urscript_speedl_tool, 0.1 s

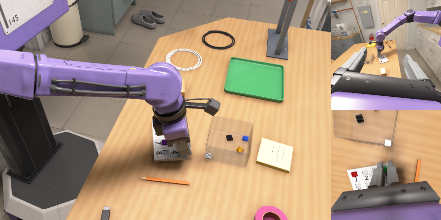R 57 597 467, 27 96 2, 7 0 -100, 13. L 29 336 896, -19 7 -98, -93 32 20, 94. Camera 1482, 1 71 70, 100 -2 0

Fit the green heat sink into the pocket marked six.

speedl(in_tool([0.011, 0.000, -0.038, 0.00, 0.00, 0.00]), a=5) # right
rq_move(232) # right
speedl(in_tool([0.000, 0.000, 0.000, 0.00, 0.00, 0.00]), a=5) # left
rq_move(0) # left
